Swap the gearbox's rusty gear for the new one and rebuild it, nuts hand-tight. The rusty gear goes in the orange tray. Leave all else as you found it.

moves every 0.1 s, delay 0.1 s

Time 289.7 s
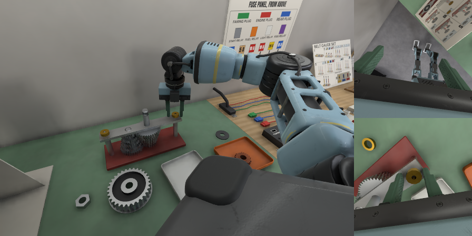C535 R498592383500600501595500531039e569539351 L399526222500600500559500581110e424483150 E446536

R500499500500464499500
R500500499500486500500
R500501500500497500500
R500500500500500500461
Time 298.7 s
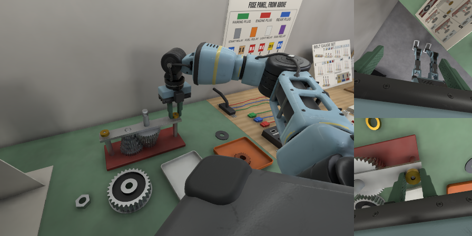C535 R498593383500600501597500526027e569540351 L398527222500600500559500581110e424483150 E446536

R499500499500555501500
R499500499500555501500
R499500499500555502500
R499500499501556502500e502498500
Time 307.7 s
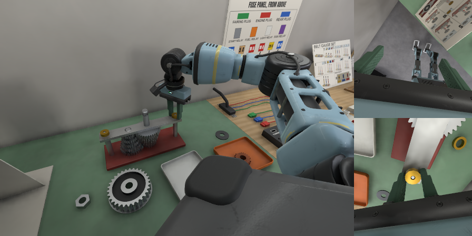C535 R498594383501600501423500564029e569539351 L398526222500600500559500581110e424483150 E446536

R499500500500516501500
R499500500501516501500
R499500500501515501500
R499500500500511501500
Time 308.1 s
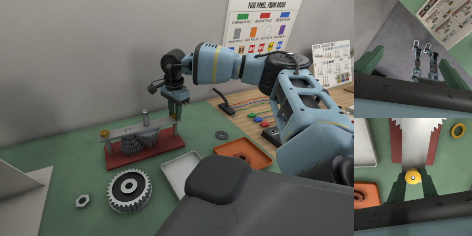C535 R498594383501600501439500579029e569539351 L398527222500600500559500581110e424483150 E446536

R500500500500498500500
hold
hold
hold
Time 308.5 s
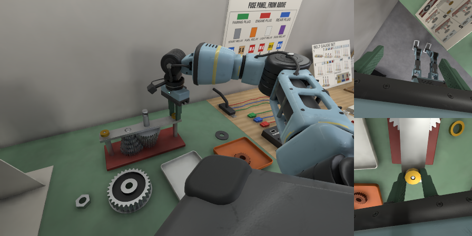C535 R498594383500600501437500577029e569539351 L398527222500600500559500581110e424483150 E446536

hold
R499499500500504500500
R499499500500508501500
hold
R499499500500503501500
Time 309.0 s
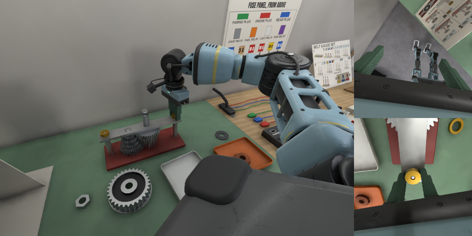C535 R498594383500600501441500581029e569539351 L398527222500600500559500581110e424483150 E446536

hold
hold
R499498500500501500513
hold
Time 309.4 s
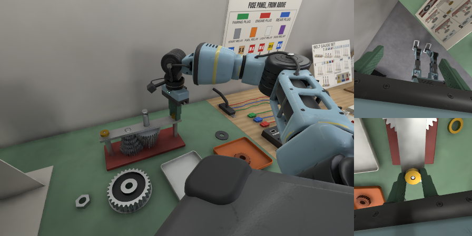C535 R497594383500600501442499582039e569539351 L398527222500600500559500581110e424483150 E446536

hold
R501501500
R501501500
hold
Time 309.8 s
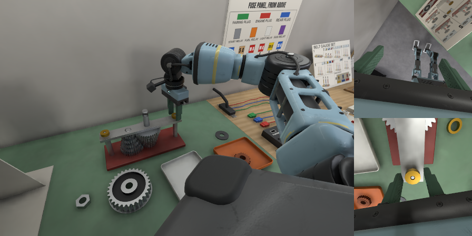C535 R498594383500600501443499582042e569539351 L398527222500600500559500581110e424483150 E446536

hold
R500493499
R499486500500499500507
R491484505500492500500 L500500500
R480487511500483500500
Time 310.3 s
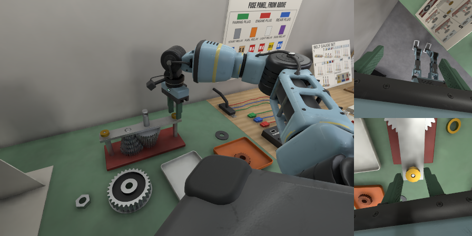C535 R496589384500600501439499579049e567538352 L398527222500600500559500581110e424483150 E446536

R468496518501475500500
R462505522501471499500
R466513519500472499500e458497503
R474520515500475500500
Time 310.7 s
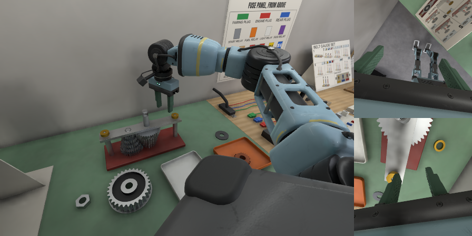C535 R482590391500600500413500548049e550535354 L398527222500600500559500581110e424483150 E446536

R477530515501478500500
R476538515501480500500
R476540514501481500500
R478536513500483500500
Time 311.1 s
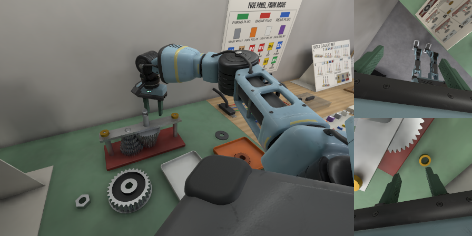C535 R472603397500600501403500522049e534542353 L398527222500600500559500581110e424483150 E446536

R487522508500489500500
hold
R501500501
R501501500
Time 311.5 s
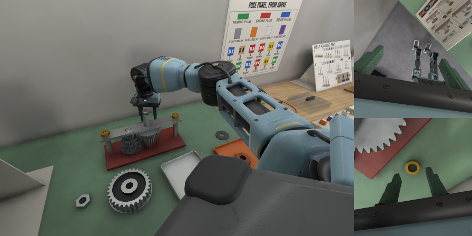C535 R468611399500600501400500509049e528545352 L398527222500600500559500581110e424483150 E446536

R500504500e504505503 Le500507501
R500515501501501500500
R502526502501501501500
R501524502
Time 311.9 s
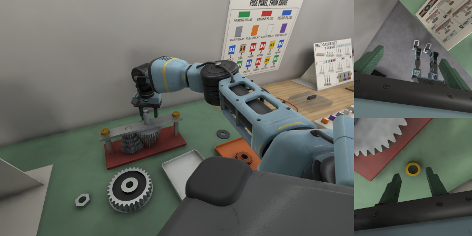C536 R469614399499600502401499510049e531546352 L399524221500600500559500581110e425482149 E446536

R501523500500501500500
R499512500
R499504500
hold
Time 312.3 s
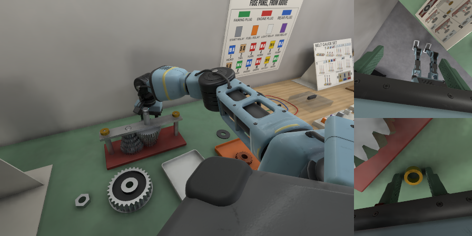C535 R469620399499600502401499511049e529549352 L399524221500600500559500581110e425482149 E446536

R501500500500500500460
R501500500500500500460
R500500500500500500461
hold
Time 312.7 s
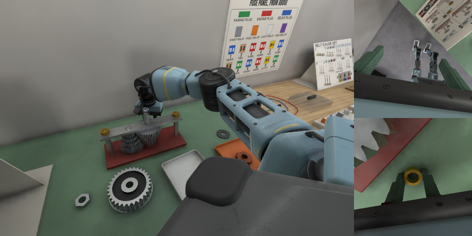C535 R469621399499600502401499511033e530549352 L399524221500600500559500581110e425482149 E446536

hold
hold
R500494500
R500486499500498500500
R500473495500490500500
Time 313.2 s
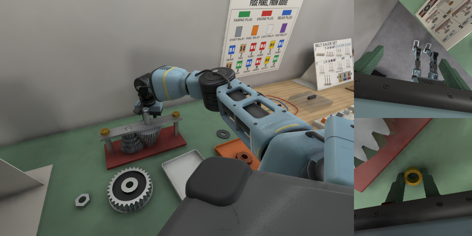C535 R469618399499600502400499510033e530548352 L399524221500600500559500581110e425482149 E446536

R501463491500481499500
R501457486500471499500
R501456481499464499500
R502456480499462499500
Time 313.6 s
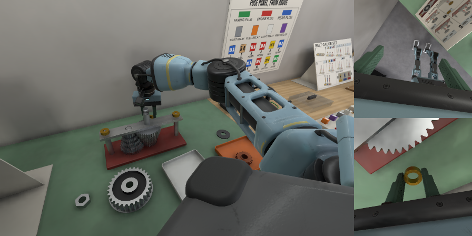C535 R469600393500600502405500469033e537540353 L399524221500600500559500581110e425482149 E446536

R502456480499461500500
R502457480500461500500
R502458480500462499500e508482499
R501463481500461499500e506483497
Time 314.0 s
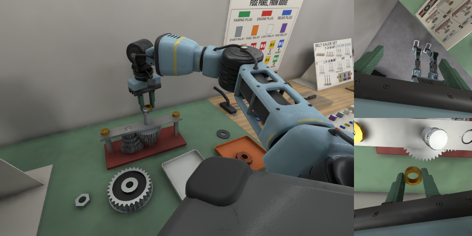C535 R471583386499600502433501426033e542533353 L399524221500600500559500581110e425482149 E446536

R501471481499458499500
R502485480499456499500
R502495479500455499500
R502503478500454499500
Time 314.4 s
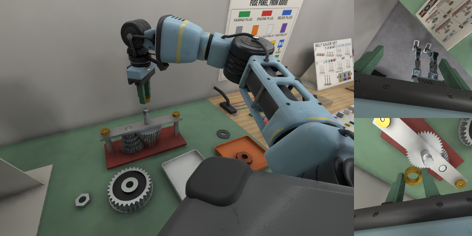C535 R472573377499600502492502400033e546530353 L399524221500600500559500581110e425482149 E446536

R502504478500457499500
R501503486500473500500
hold
R500500500499499500500
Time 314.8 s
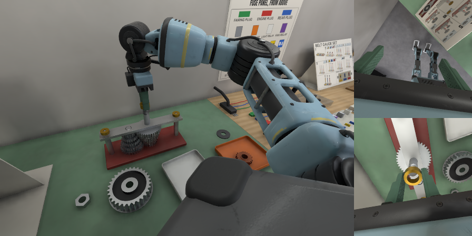C535 R472574370499600502541502409033e548531353 L399524221500600500559500581110e425482150 E446536

Re499495499
hold
hold
hold
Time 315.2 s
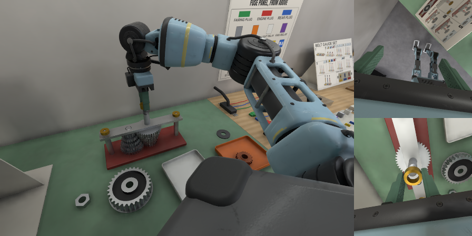C535 R472574370499600501541502409033e548530353 L399524221500600500559500581110e425482149 E446536

R499501500
R499502500
R499503500
R500505500
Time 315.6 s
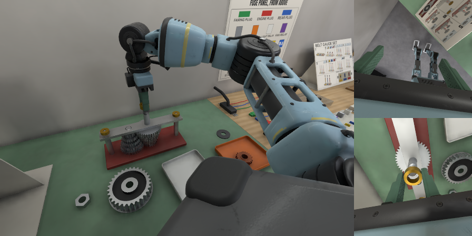C535 R472574370499600501541502409033e548530353 L399524221500600500559500581110e425482149 E446536

R500506500
R500505501
R500505500
R500505500
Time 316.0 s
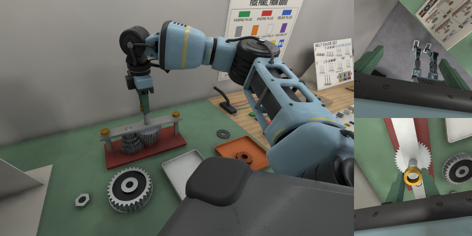C535 R472577370499600501541502409033e548531353 L399524221500600500559500581110e425482149 E446536

R500505500
R500505500
R500506500
R500506500
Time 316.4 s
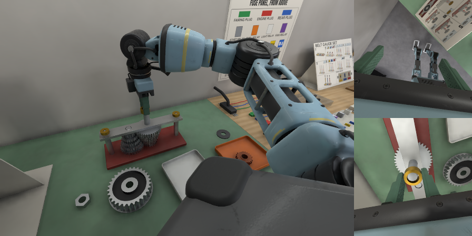C535 R472579370499600501541502409033e548532353 L399524221500600500559500581110e425482149 E446536

R500505500
R500505500
R500506500
hold
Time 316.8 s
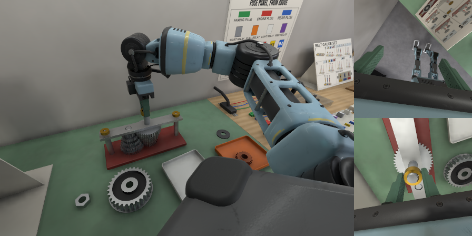C535 R472581370499600502541502409033e548533353 L399524221500600500559500581110e425482150 E446536

hold
R500502500
R500498499
R500496499
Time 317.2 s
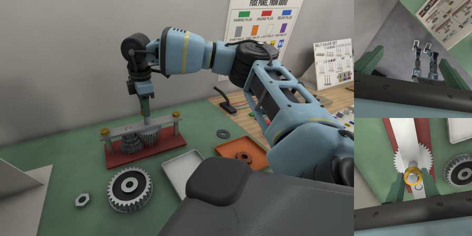C535 R472580370499600501541502409033e548533353 L399524221500600500559500581110e425482149 E446536

R500497500500500500500
hold
hold
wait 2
R501500501
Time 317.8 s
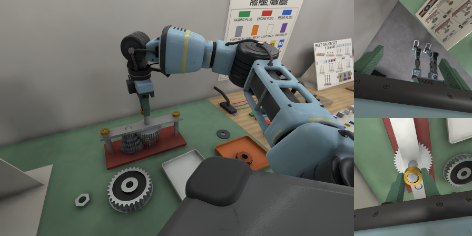C535 R472580370499600501541502409033e548533353 L399524221500600500559500581110e425482149 E446536

R501502501
R501504501
R500505500
R500505500
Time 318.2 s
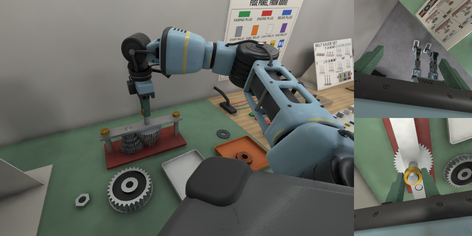C535 R472582370499600501541502409033e548533353 L399524221500600500559500581110e425482149 E446536

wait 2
R500500500
hold
R500502500
R500509500
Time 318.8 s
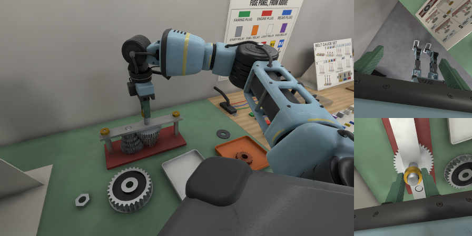C535 R472582370499600501541502409033e549534353 L399524221500600500559500581110e425482149 E446536

R500516500
R500518500
R500516500
R500514500
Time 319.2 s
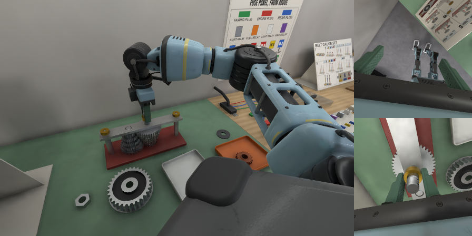C535 R472590370499600501541501409033e549536354 L399524221500600500559500581110e425482149 E446536

R500509500
R500505500
hold
hold
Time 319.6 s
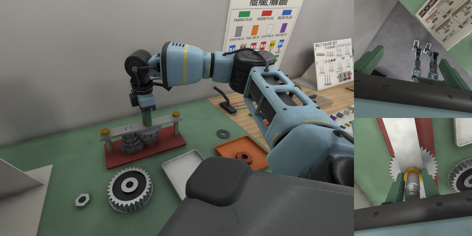C535 R472592370499600501541502409033e549537354 L399524221500600500559500581110e425482150 E446536

R500501500500500499514
hold
hold
hold
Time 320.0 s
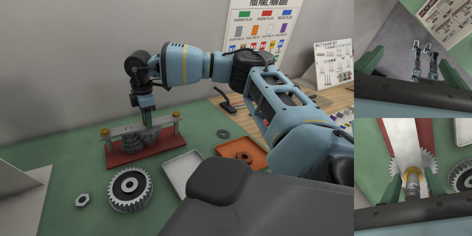C535 R472592370500600501541501409047e548537354 L399524221500600500559500581110e425482149 E446536

hold
R500500500
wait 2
R500483500
R500466500
R500459499e499484498
R500463497500500500516e497484497
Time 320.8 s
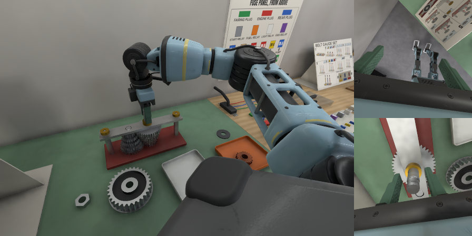C535 R472581370500600501541501409047e548534353 L399525221500600500559500581110e425482150 E446536

R497472486e497488498
R495486473e498494499
R493499463e499496499
R493513459
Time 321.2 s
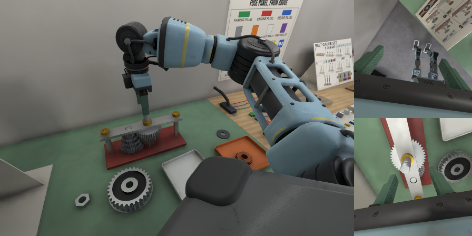C535 R471573362499600502541502409063e547530353 L399525222500600500559500581110e425483150 E446536

R494523459
R493526461
R494531462
R494531462
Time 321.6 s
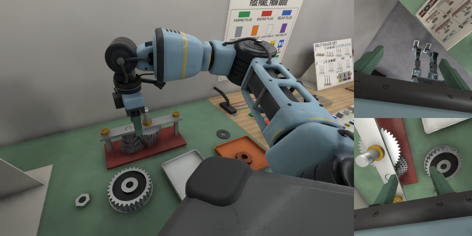C535 R468585342500600502541502409063e545533353 L399525221500600500559500581110e425482149 E446536

R493530462
R493530462e484506500
R494531462e481506499
R495529465e479508498
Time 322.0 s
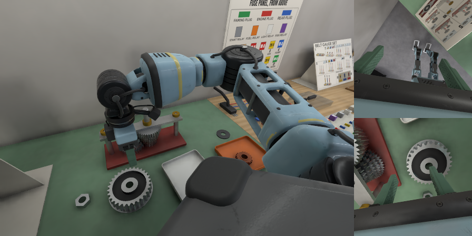C535 R465599325500600502541502409063e537536353 L399525221500600500559500581110e425482150 E446536

R497517479e488505499
R499505493
hold
hold
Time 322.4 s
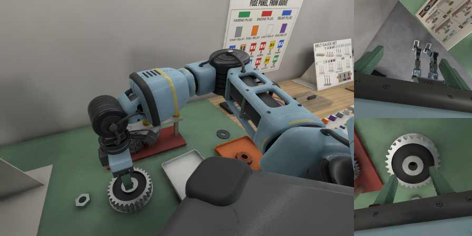C535 R465603320500600502540502409063e534537353 L399525221500600500559500581110e425482150 E446536

R500516501
R500531501
R501530501
R500519500
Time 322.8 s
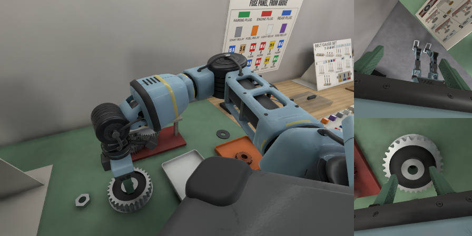C535 R465612320500600501541501409063e533542353 L399525221500600500559500581110e425482149 E446536

R500509500
R500503500
hold
R500500500500500500460
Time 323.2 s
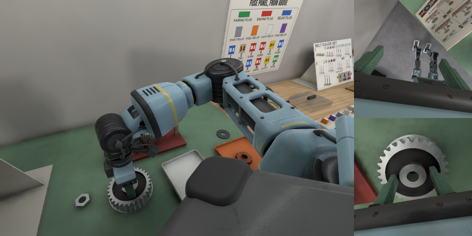C535 R464615320500600502541501409063e532543353 L399525221500600500559500581110e425482150 E446536

R500500500500500500460
R500500500500500500460
R500500500500500500460
R500500500500500500490
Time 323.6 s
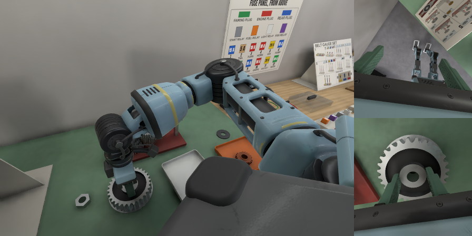C535 R465615320500600501541501409050e532543353 L399525221500600500559500581110e425482149 E446536

R500500500500500500490
R500500500500500500490
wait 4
R500494500
R500486501
R500471508500500501500
R502458515e515482501
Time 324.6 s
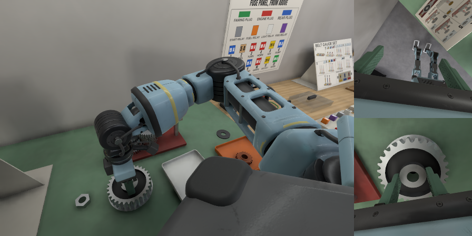C535 R465607322500600501541501409050e534541353 L399525221500600500559500581110e425482149 E446536

R504454522e516481500
R504457526e517483500
R504459528e514484499
R504458529
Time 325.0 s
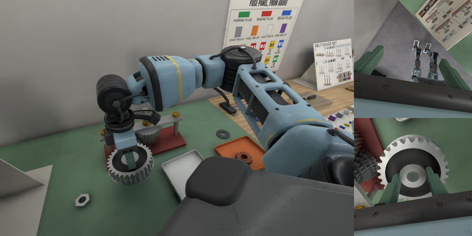C536 R467589334500600501541501409050e541534353 L399525221500600500559500581110e425482149 E446536

R505458528
R505459528
R505462529
R505466532
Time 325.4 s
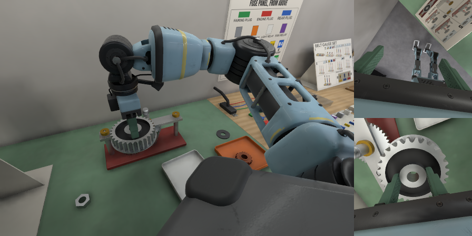C535 R469574345500600501541501409050e545529352 L399525221500600500559500581110e425482149 E446536

R506476538
R507488544e504496499
R508497547
R507501543
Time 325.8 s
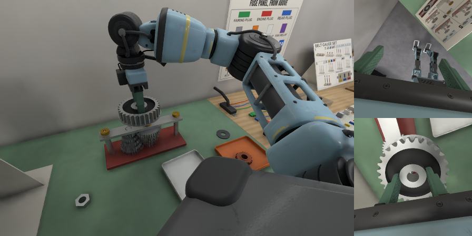C536 R471567363499600501541501409050e547528352 L399525221500600500559500581110e425482149 E446536

R505502525
R501500508
hold
hold
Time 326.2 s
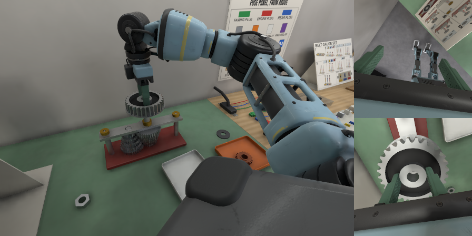C535 R472568370499600501541501409050e547529352 L399525221500600500559500581110e425482149 E446536

hold
hold
R501499499
R501500499
R500501499
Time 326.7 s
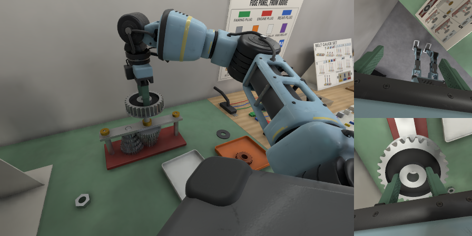C535 R472569370499600501541501409050e547529352 L399525221500600500559500581110e425482149 E446536

R500502500
R500503500
R500504499
R500504499
